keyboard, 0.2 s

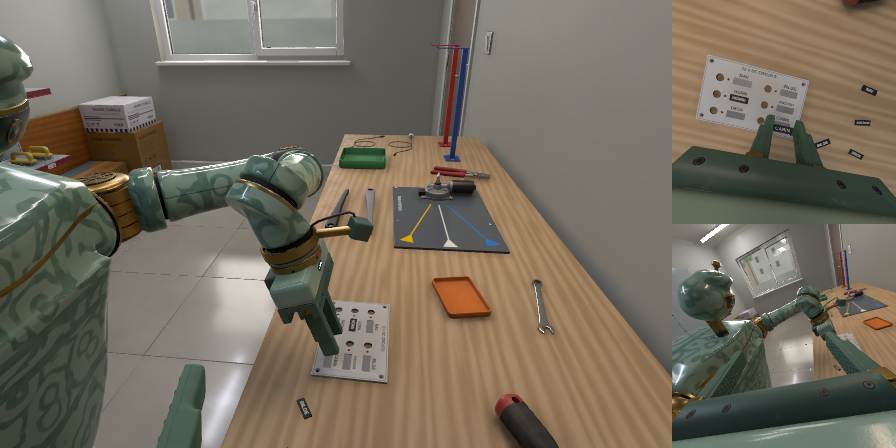R -133 156 132, -11 7 99, 99 13 10, 110. L -10 365 401, 32 95 -4, -13 0 -99, 27. Camera 412, 0 45 89, 100 1 0

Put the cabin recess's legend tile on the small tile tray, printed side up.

L> d11 r8 w7 e1 x27
